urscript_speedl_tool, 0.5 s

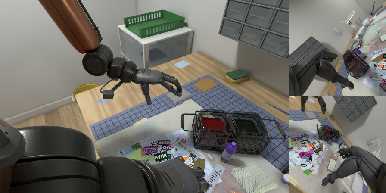R 23 289 88, 0 100 0, 86 0 51, 81, tips 13 -10 103, 18 89 104, 3 90 105, -11 90 102. L 44 336 366, 47 88 -6, -87 47 11, 81, tips 13 11 103, 18 -88 105, 3 -90 105, -11 -90 102. Camera 536, -3 67 74, 100 4 0

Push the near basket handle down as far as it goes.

halt
